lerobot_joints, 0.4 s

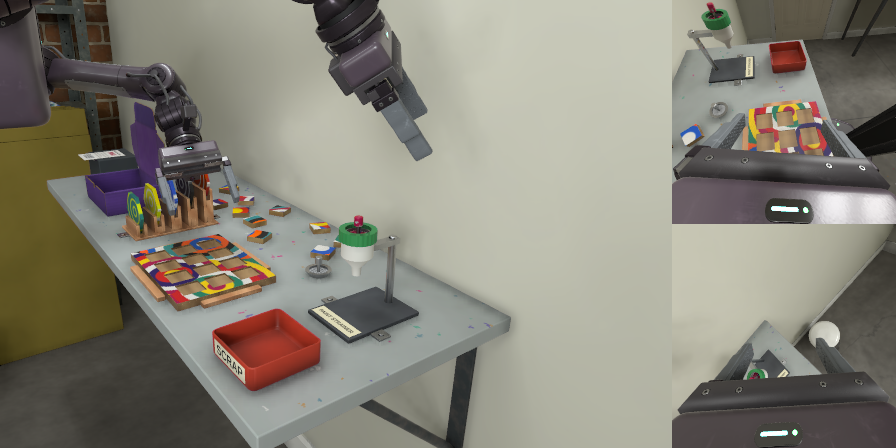R joints 21 119 -19 131 -52 -8 -8, 457 -424 362, 58 -19 -79, -61 -74 -28, 90. L joints 31 52 -52 109 -59 8 -155, 384 50 147, -7 -77 -64, -98 16 -8, 110. Torso joints 856. Camera 27 -866 474, 55 76 -36, 82 -58 3
{"right_j1.pos": 20.6, "right_j2.pos": 119.3, "right_j3.pos": -19.0, "right_j4.pos": 130.8, "right_j5.pos": -51.7, "right_j6.pos": -8.0, "right_j7.pos": -8.2, "right_grip.pos": 82, "left_j1.pos": 31.2, "left_j2.pos": 52.4, "left_j3.pos": -51.8, "left_j4.pos": 108.8, "left_j5.pos": -58.5, "left_j6.pos": 7.9, "left_j7.pos": -154.7, "left_grip.pos": 100, "t1.pos": 856.1}

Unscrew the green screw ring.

{"right_j1.pos": -12.3, "right_j2.pos": 123.0, "right_j3.pos": 11.3, "right_j4.pos": 125.3, "right_j5.pos": -56.9, "right_j6.pos": -2.5, "right_j7.pos": 12.8, "right_grip.pos": 82, "left_j1.pos": 31.0, "left_j2.pos": 52.4, "left_j3.pos": -51.8, "left_j4.pos": 108.7, "left_j5.pos": -58.4, "left_j6.pos": 7.9, "left_j7.pos": -154.9, "left_grip.pos": 100, "t1.pos": 857.8}
